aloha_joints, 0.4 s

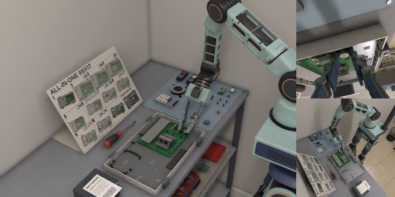R joints 11 58 -15 110 67 62 9, 425 26 37, 0 71 -70, -100 0 0, 28. Torso joints 443. Base. Camera -136 1072 1077, 47 -65 -60, -83 -56 -3
[0.184, 1.007, -0.265, 1.926, 1.167, 1.081, 0.161, 0.20, 0.443, 0.000, 0.000, 0.000]

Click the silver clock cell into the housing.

[0.180, 0.986, -0.270, 1.939, 1.159, 1.082, 0.169, 0.20, 0.443, 0.000, 0.000, 0.000]
